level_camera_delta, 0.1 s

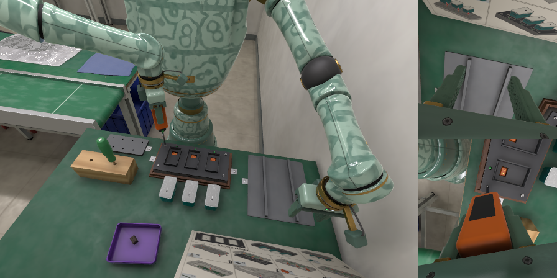R -141 437 463, 0 100 -1, 32 -1 -95, 42. L 281 495 168, 0 100 1, -99 0 16, 60. Base. Camera 636, 4 76 64, 100 -5 0

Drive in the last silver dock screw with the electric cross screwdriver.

R499505500500501500490 L500500500500500500500 B500500500
